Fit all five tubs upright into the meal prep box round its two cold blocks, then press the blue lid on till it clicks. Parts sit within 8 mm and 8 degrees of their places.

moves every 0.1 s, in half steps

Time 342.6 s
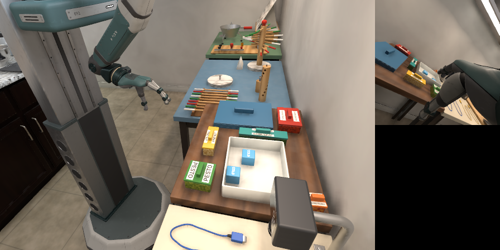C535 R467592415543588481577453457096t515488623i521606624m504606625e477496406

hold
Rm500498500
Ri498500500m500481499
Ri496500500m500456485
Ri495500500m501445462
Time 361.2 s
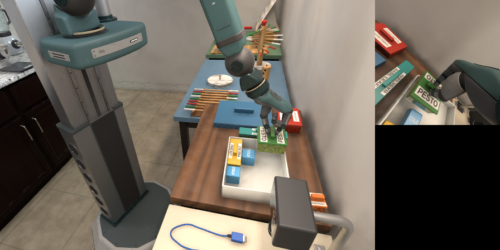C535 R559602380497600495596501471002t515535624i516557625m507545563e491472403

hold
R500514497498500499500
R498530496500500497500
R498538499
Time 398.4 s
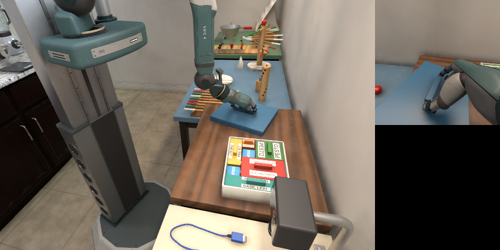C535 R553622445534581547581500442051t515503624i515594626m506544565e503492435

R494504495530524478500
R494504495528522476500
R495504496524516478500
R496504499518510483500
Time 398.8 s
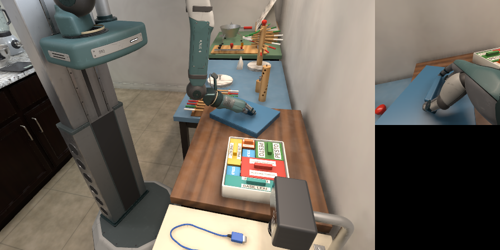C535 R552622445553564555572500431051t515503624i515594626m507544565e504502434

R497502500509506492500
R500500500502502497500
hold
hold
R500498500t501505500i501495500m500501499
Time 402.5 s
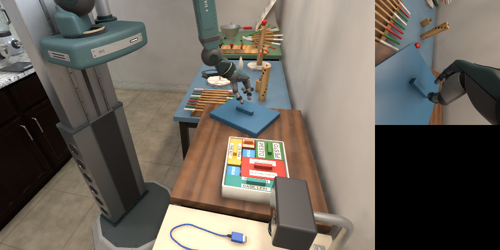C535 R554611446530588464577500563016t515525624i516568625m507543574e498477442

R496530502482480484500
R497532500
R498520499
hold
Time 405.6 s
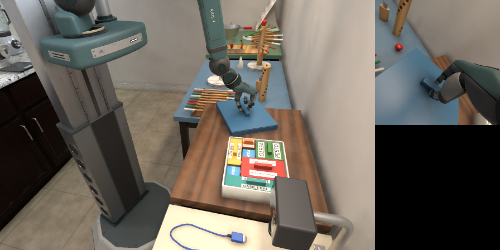C535 R554622445500600501600500506006t515531624i516560625m507544564e501484437

hold
R501500498503504500500t502508498m500501499
R501498498
hold
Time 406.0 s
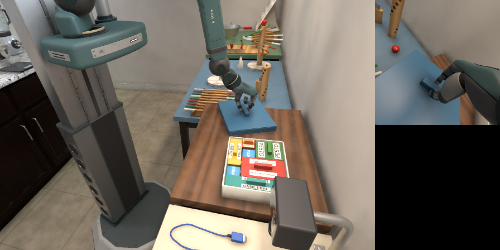C535 R554622445500600504600500502006t515531624i516560625m507545562e501485437

hold
hold
R499472502
R500442500
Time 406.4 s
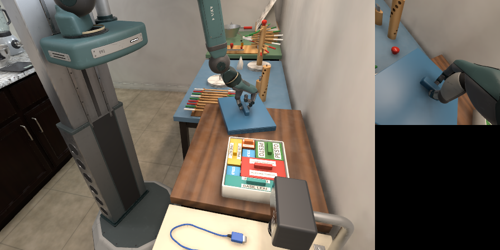C535 R554618445500600504600500502006t516531624i516560625m507545562e500483437

R498416499
R497404490
R494426455497504500500
R492460418494510501500
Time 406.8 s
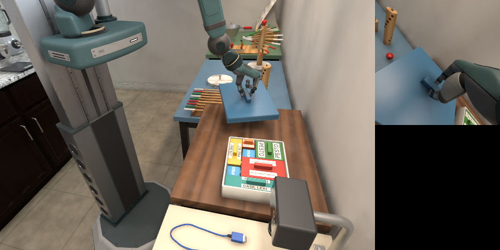C535 R553601439501600502600499499006t516531624i516560625m507545562e494467434

R493484398493512502500
R492494393493512502500
R490500391492512501500
R490500389492512501500
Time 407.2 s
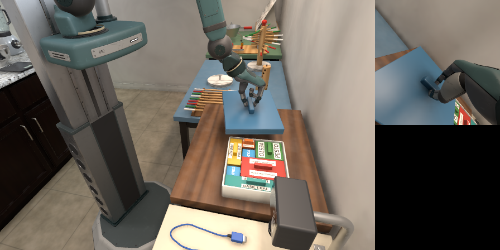C535 R551600416499600497600500490006t516531624i516560625m507545562e492465423

R491500387492512501500
R491498387492512501500
R490498389493512502500
R489500390493512502500
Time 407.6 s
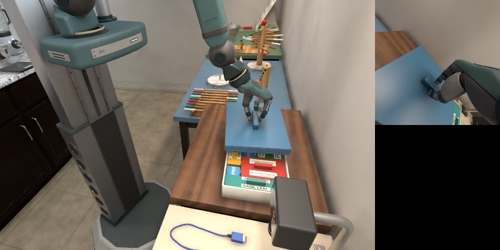C535 R549600393497600492598501481006t516531624i516560625m507545562e490465410

R489500387492512501500
R489500387492512501500
R489502393493510502500
R490504401493508502500
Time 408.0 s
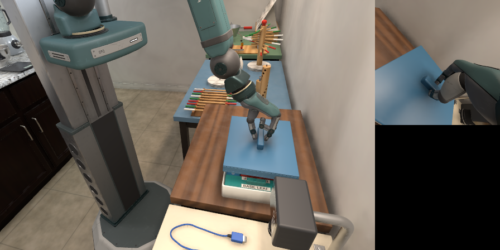C535 R547601369495599487596501473006t516531624i516560625m507545562e487468399

R492512428494506501500
R495520461
R498514483
R496504495500500500500t499508498
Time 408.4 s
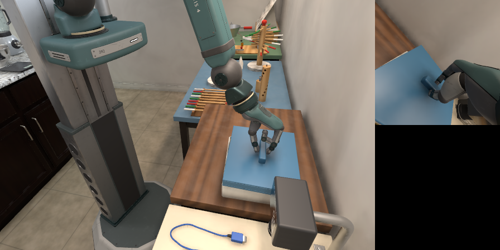C535 R547604362494599485596501471006t516531624i516560625m507545562e487472394

R498498499
R500498500500500500500
hold
hold
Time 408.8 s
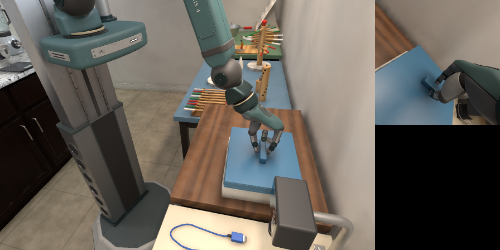C535 R547604362494599485596501471006t515532624i516560625m507545562e487472394

hold
R504502511502500501500
R510506520505498504500
R511510519505498506500
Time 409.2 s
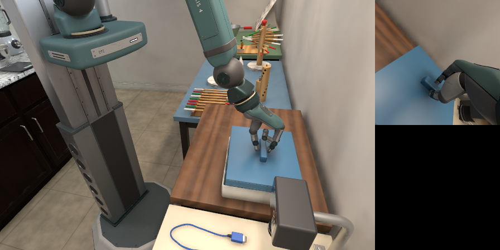C535 R548605364493599487596503472006t515532624i516560625m507545562e488473395

R507514513
R504518508503500502500
R500518503
R493512502
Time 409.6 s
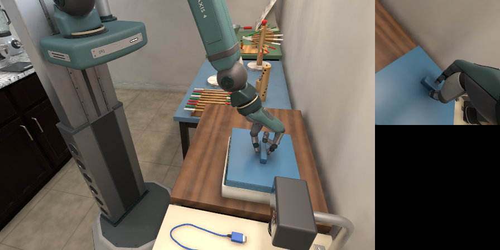C535 R548609366491599489596506472006t515532624i516560625m507545562e489476395

R486506505
R484502505t501508498
R484500505
R490502503497500498500
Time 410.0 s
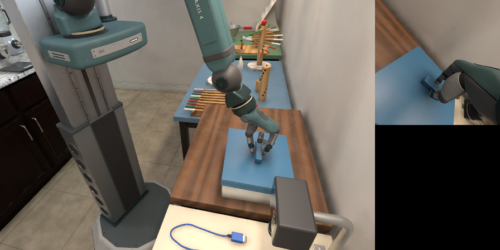C535 R545609367491599488596505472006t515532624i516560625m507545562e489475395

R494504501496500495500
R496508502496500492500
R495510504495500491500
R496508502495500494500
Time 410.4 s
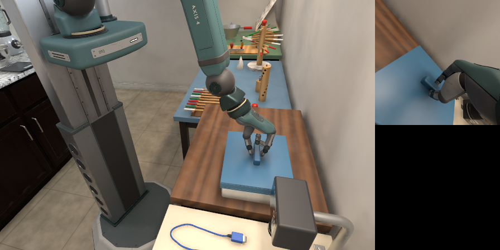C535 R545611367497599485596499472006t515532624i516560625m507545562e489477394

hold
R500502500500500500500
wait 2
R500506500
R500512500
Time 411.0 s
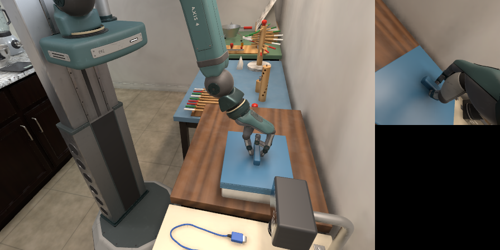C535 R545611367498599484596498472006t515532624i516560625m507545562e490477394

R500518500
R500524500
R498528499
R498534499
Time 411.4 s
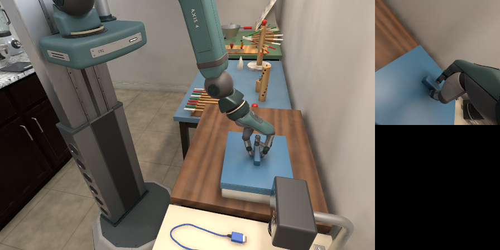C535 R545612367498599484596497472006t515532624i516560625m507545562e490478394

R500534500
hold
hold
R497540500
R497546500
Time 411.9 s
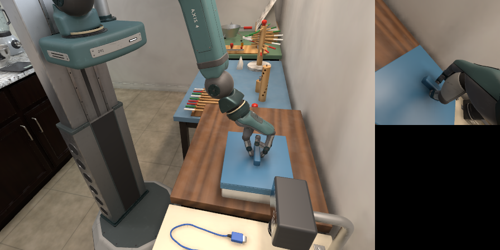C535 R545612367498599484596498472006t514532623i516560625m507545562e490479394

R497548500
hold
R500536500
R497526500
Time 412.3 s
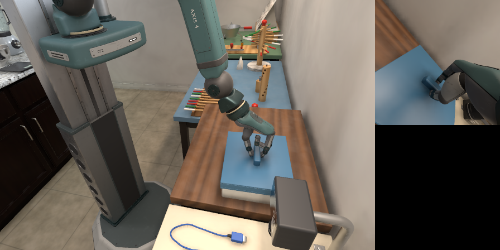C535 R545612367498599484596498472006t514532623i516560625m507545562e490479394

R497512500
R497500500
R500494500
R500490500
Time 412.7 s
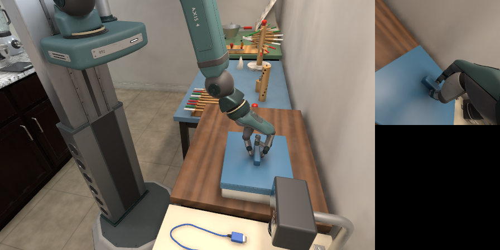C535 R545612367497599485596498472006t515532624i515561625m507545562e490477394

R500490500
hold
hold
Ri501490497
hold
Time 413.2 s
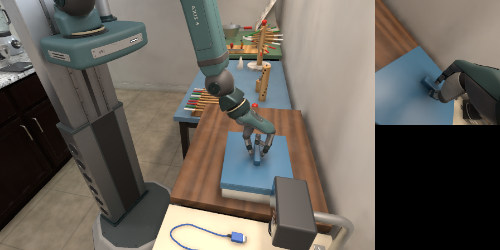C535 R545611367497599484596498472006t515532624i516560625m507545562e489477394

hold
Rt500504499i501495499
R497494500t500501500i500501500
Rt500498500i500502500
R497490500t500496500i500504500
R499472502t500489500i500511500m500500502
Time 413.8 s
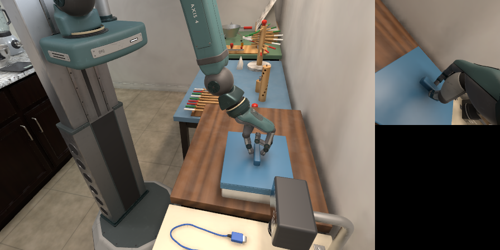C535 R545609367498599484596498472009t515530624i515563625m507545562e489475395

R496448502t500479500i500523500m500499507
R484424508t500477500i500524500m500498508
R468412515i500516500m499499507
R450418525m499500505
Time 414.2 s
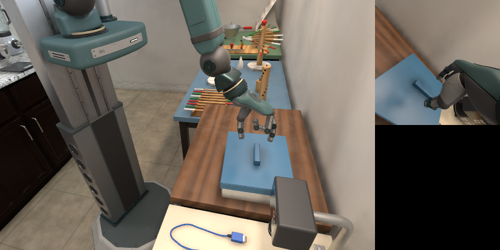C535 R541595369498599484596498472044t515507625i515588626m507543570e483462398

R437432532
R444452530m500500502
R458468521
R477484510m500500501
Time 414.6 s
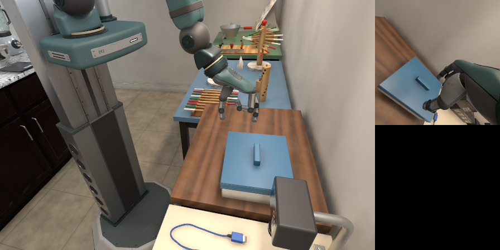C535 R530583375498599484596498472047t515504624i515589626m506543573e474449402

hold
hold
hold
hold
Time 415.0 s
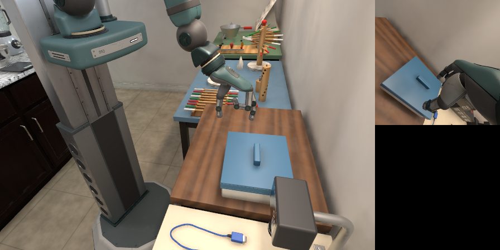C535 R529582375497599484596498472048t515504624i515589626m506543574e473448403

hold
hold
hold
hold
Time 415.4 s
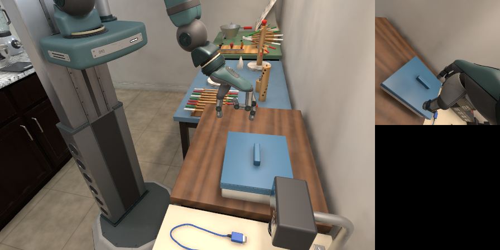C535 R529582375497599484596498472048t515504624i515589626m506543574e473448403

hold
hold
hold
hold
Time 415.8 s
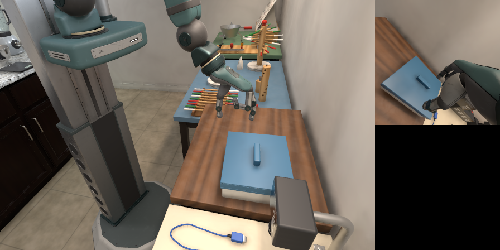C535 R529582375497599484596498472048t515504624i515589626m506543574e473448403

done
